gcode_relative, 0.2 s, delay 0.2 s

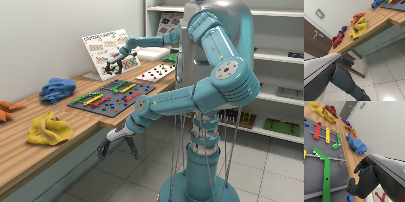R 519 -348 68, 9 4 -99, 92 38 10, 8, tips 17 30 107, 18 63 108, 6 43 74. L 348 400 28, 0 0 -100, -100 0 0, 96, tips 15 12 123, 21 -106 124, 4 -106 125. Base. Camera 185 1133 569, 6 -91 -41, -100 -7 0

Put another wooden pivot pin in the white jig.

T1 G91 G1 X10.4 Y21.0 Z-8.4 A0.0 B0.0 C0.0 S8.7
